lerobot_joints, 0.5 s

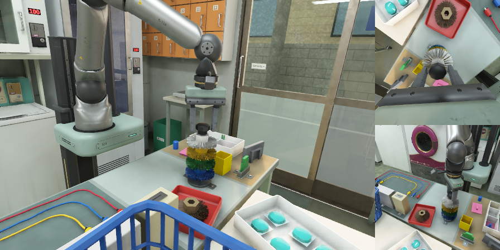R joints 27 30 46 101 -25 60 -106, 540 69 187, 0 0 -100, -71 -70 0, 52. Torso joints 517. Camera 891 -463 399, -58 75 -31, 78 62 4
{"j1.pos": 26.9, "j2.pos": 30.5, "j3.pos": 46.3, "j4.pos": 100.6, "j5.pos": -25.2, "j6.pos": 60.0, "j7.pos": -106.1, "grip.pos": 47, "t1.pos": 516.7}

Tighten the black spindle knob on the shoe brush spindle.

{"j1.pos": 34.3, "j2.pos": 35.7, "j3.pos": 58.3, "j4.pos": 100.6, "j5.pos": -33.8, "j6.pos": 63.4, "j7.pos": -154.1, "grip.pos": 47, "t1.pos": 516.7}
